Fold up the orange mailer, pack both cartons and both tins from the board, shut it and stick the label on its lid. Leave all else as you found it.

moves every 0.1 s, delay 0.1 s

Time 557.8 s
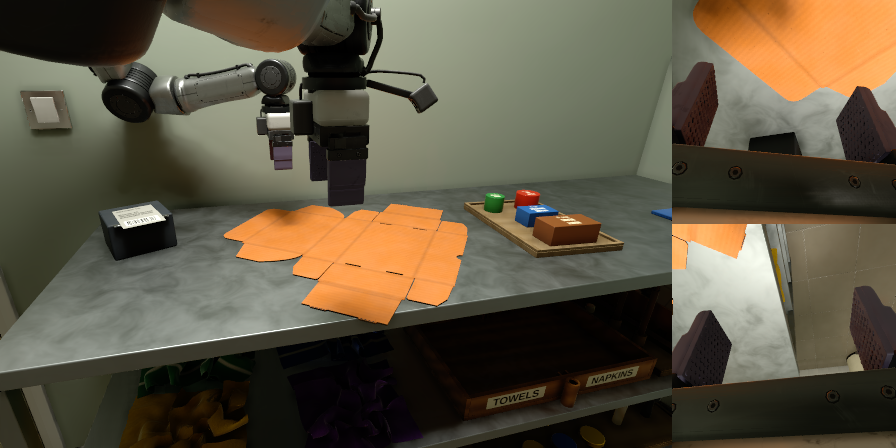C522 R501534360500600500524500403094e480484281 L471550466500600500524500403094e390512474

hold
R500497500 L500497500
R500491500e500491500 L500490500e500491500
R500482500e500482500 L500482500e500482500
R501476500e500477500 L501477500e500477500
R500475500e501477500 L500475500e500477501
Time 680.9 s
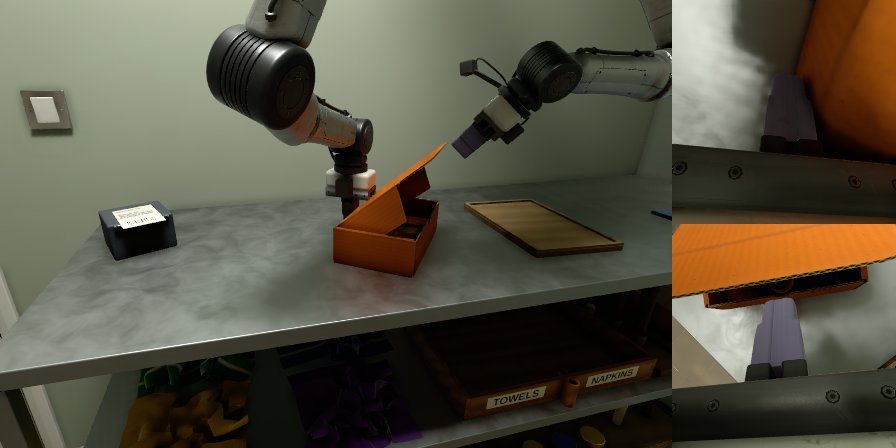C522 R557534427441576526540500592000e665496440 L510577445501600500592499460000e479502374

R491497497
hold
hold
hold
hold
R493503503
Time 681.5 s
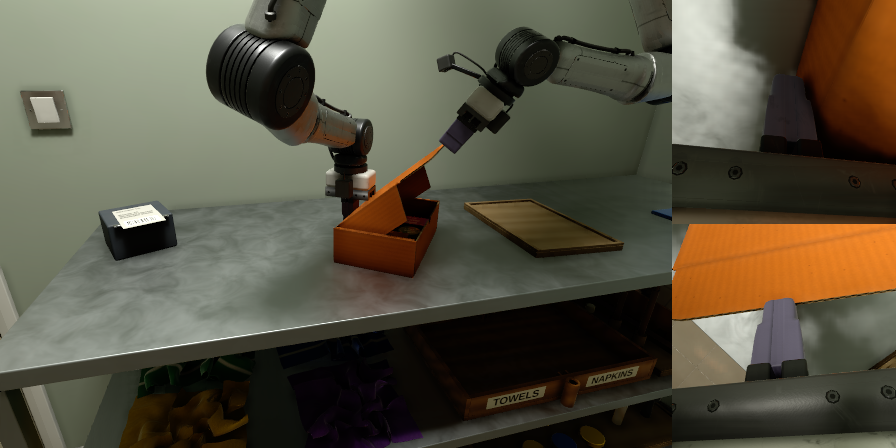C522 R553533426447582522539500592000e657500435 L510577445501600500592499460000e480502374

R487507506
R491510504
R499515501
R501522500
R500527501500500500500
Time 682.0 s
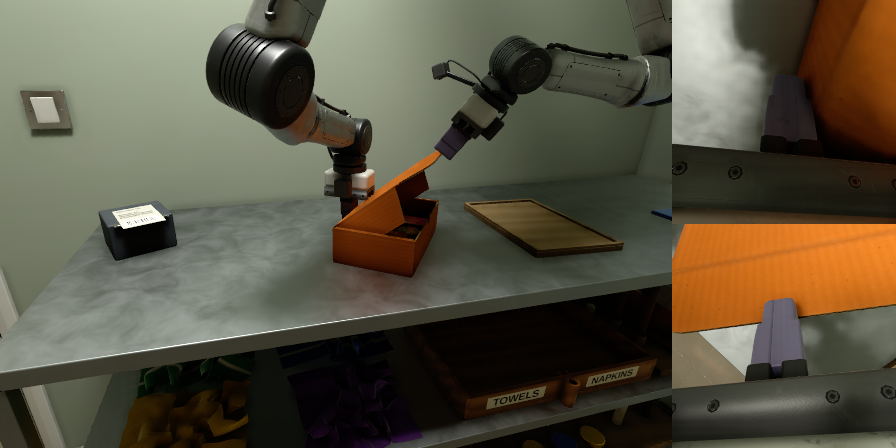C522 R552537426447582522539500592000e655501435 L509577445500600500592500461000e479502374

R498530502
R494531503e493505508
R491528505e489506508
R490524505e489506505
R492522504e489505503 L503503498
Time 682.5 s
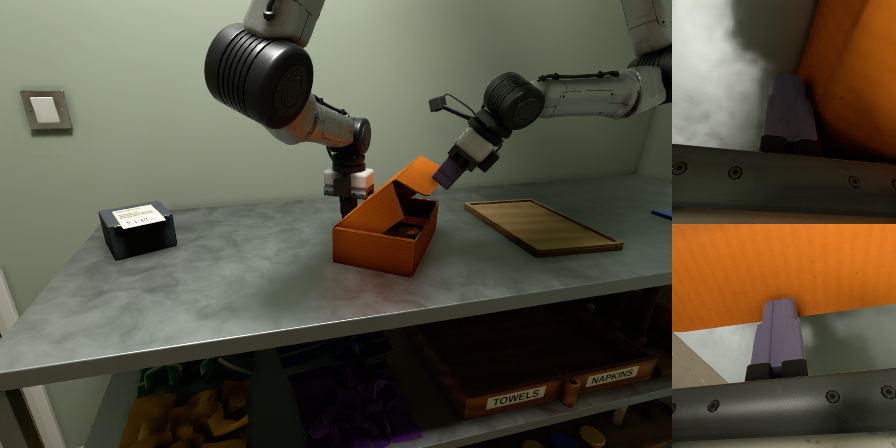C522 R551551427448582522539500592000e654502438 L509577445501600499592498461000e479502374

R493519504e490505503 L502504498
R492514504 L502506499
R491510504 L502508499
R494510503 L502510499
R498512501 L501512499
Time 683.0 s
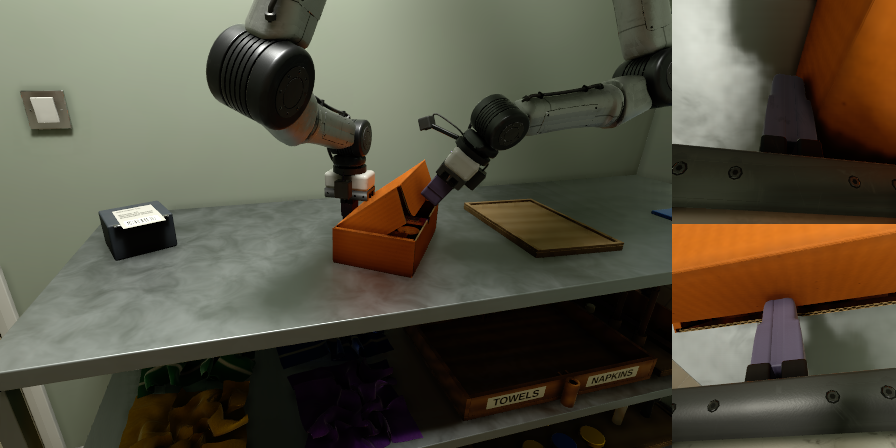C522 R547559428447582522539500592000e649505439 L510578445502600499592498460000e480502375

R501514500 L501512499
R503515499 L501512498
R504514499 L501512498
R506511498 L501512498
R511503495 L501510498
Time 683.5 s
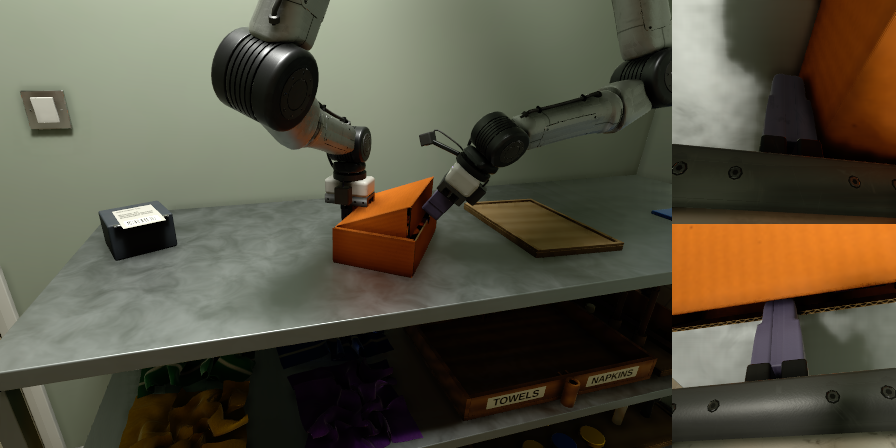C522 R549567428447582522539500592000e649505439 L510581445502600499592498460000e481503375

R516496493 L501509498
R512496495
hold
hold
hold
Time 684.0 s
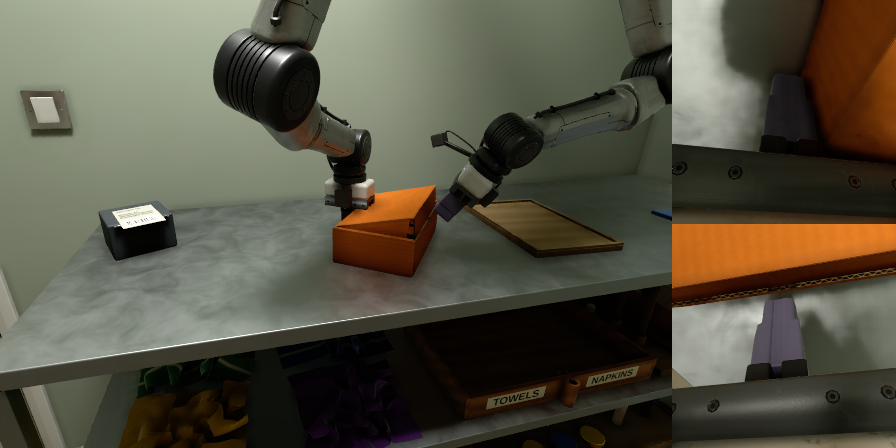C522 R553566426447582522539500592000e653503437 L510582445502600500592498460000e481503376

R502477499e506497502 L493484495
R499457500500500499500e507497501 L483464489501500503510
R480462508497500494500e484506501 L473458476504502506506
R461479517495500488500e457517502 L466462463506503509508
R461499515495500487500 L462466456507504510500
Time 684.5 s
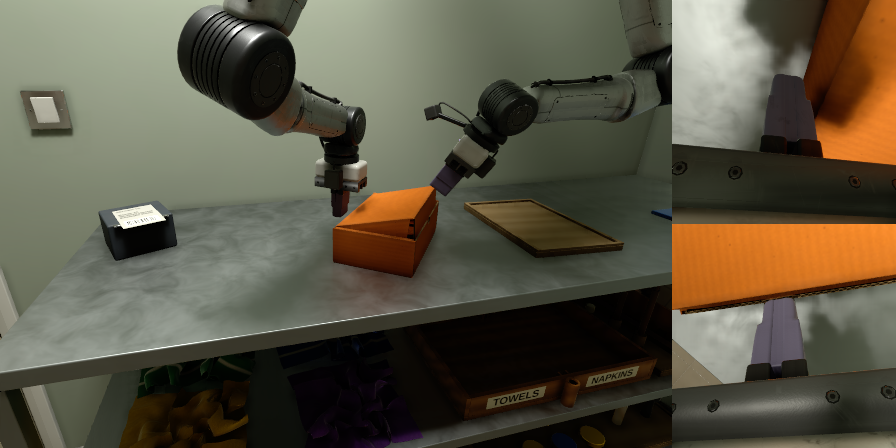C522 R549553428452586520540500592000e652503438 L503569438496600503591505459000e474498368

R475516509495500489500 L460469456508505510509
R490527504496500491500 L456475461511506513500
R497531502497500493500 L447481468513507516504
R500528500 L440488474514508518500
R501521500 L436493479516509520503
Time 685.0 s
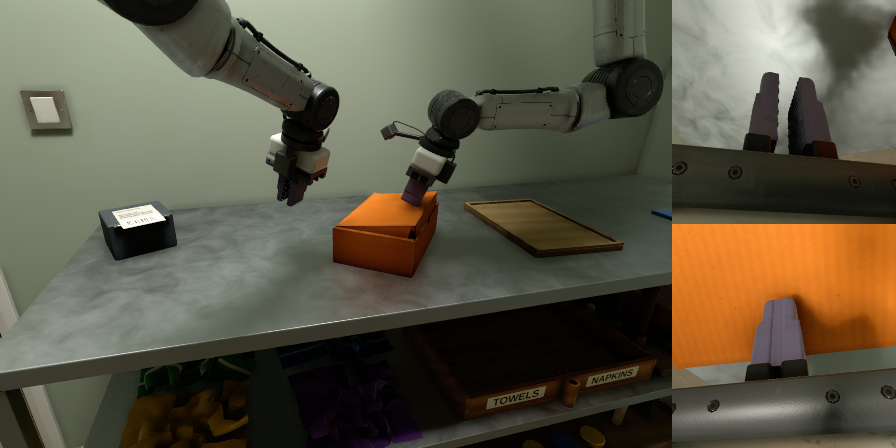C522 R539563432468594513539500592000e634509439 L477555417474594523582534453012e459476343

R501513501500500500500 L435494481516510521500e488464479
R500505501500500498500 L436494481516510521504e492470484
R497488502498498492500 L435494482516509521500e497478486
R495472503496494487500 L438497483516509521503e502490489
R494472503497485488500 L440504491515509520500
